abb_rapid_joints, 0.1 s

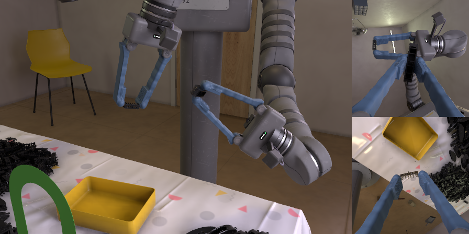R joints 84 13 -85 76 130 -142 -101, 577 -95 231, -1 -34 -94, 61 -75 26, 32. L joints 29 -2 7 54 158 -119 28, 576 49 247, 3 -84 54, -14 53 83, 14. Camera 1203 93 436, -92 -14 -35, -15 99 0
T_ROB_R: MoveAbsJ [83.7,12.9,-85.2,76.4,129.7,-141.8,-100.8], vmax, fine, tool0;
T_ROB_R: g_MoveTo 32.5;
T_ROB_L: MoveAbsJ [28.8,-1.8,7.2,53.5,157.6,-118.9,28.2], vmax, fine, tool0;
T_ROB_L: g_MoveTo 14.5;

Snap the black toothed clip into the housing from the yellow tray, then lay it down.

T_ROB_R: MoveAbsJ [92.5,4.3,-94.4,74.6,137.9,-144.7,-113.1], vmax, fine, tool0;
T_ROB_R: g_MoveTo 23.9;
T_ROB_L: MoveAbsJ [28.7,-1.8,7.2,53.7,157.4,-118.8,28.2], vmax, fine, tool0;
T_ROB_L: g_MoveTo 0.0;
